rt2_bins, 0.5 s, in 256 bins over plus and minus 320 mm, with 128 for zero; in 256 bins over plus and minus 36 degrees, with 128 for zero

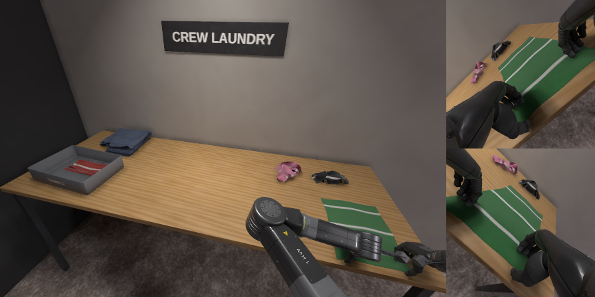R 469 -72 16, 4 1 -100, 98 17 4, 37, tips 15 20 124, 21 72 125, 4 72 125, -13 72 122, -27 75 109. L 462 117 15, 4 0 -100, -99 11 -4, 37, tips 15 -20 124, 21 -72 125, 4 -73 125, -12 -73 122, -28 -75 109. Base. Camera -111 460 733, 84 21 -50, 25 -97 2

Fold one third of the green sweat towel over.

0 130 129 128 128 129 128 255 129 142 123 128 120 126 128 123 127 128 125 128 128 125 128 130 128 128 128 128 128 255 129 115 124 128 136 126 128 133 127 128 131 128 128 131 128 128 128 128
